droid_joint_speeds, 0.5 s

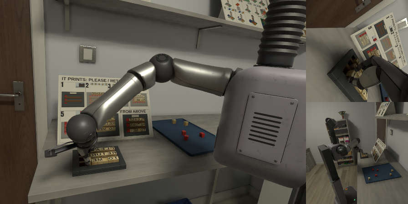R joints 101 -10 53 78 78 89 -56, 502 56 36, -1 -24 -97, 77 -62 14, 8, tips 13 25 104, 14 52 105, 6 38 53, -8 36 47. Torso joints 821. Base. Camera 74 439 379, 46 -86 -23, -86 -49 10

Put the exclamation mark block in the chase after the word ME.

[-0.02, 0.07, 0.03, -0.01, 0.04, -0.07, -0.09, 1.00, 0.000, 0.000, 0.000, 0.000, 0.000, 0.000, 0.000, 0.000, 0.000, 0.000, 0.000, 0.000, 0.000, 0.000, 0.000, 0.000]
